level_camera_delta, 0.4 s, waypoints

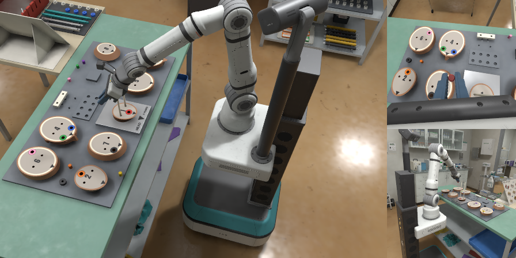R -314 1051 941, -62 78 0, 0 1 100, 13. Base. Camera 1293, 2 79 61, 100 -3 0

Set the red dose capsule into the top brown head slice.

R569514553500534500497 B500500500
